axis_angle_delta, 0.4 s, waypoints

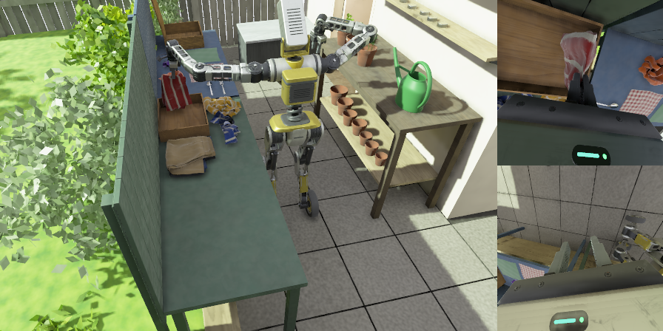R 385 -251 1135, 26 -1 -97, -91 -34 -24, 40. L 367 679 1066, 11 14 -98, 99 2 11, 4. Base. Camera -1727 569 2112, 74 -12 -66, -19 -98 -3

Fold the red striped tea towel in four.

left position: -0.2 0.1 -0.3; rotation: -0.99 -0.15 -0.02 0.7; gripper: 0.6
base: 0.0 0.0 0.0
